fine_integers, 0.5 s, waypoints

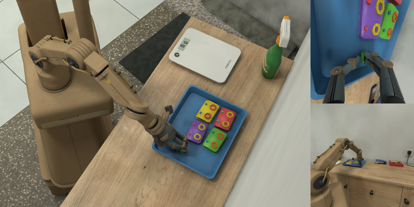R 438 341 21, 31 53 -79, 40 68 61, 7, tips 0 -10 122, 10 11 124, -10 11 124. Camera 938 96 1239, -48 15 -87, 27 96 2
43842,34074,2087,7472,27199,9292,699,0,-1046,12208,967,1095,12393,-967,1091,12364

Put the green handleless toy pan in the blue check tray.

43515,33388,4976,7470,27194,9298,3700,0,-2618,12213,967,2552,12291,-967,2524,12263
